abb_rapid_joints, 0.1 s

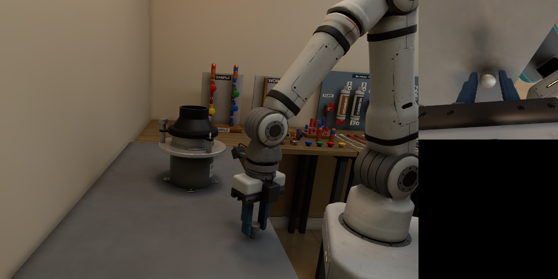R joints -37 9 135 0 35 73, 339 208 849, 0 0 -100, -60 -80 0, 36. Torso joints 393. Camera 268 748 1175, 32 -91 -25, -94 -34 6
MoveAbsJ [-36.7,9.4,135.2,0.2,35.4,73.3], vmax, fine, tool0;
g_MoveTo 35.6;
Set_torso [393.4];

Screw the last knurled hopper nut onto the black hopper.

g_MoveTo 0.0;
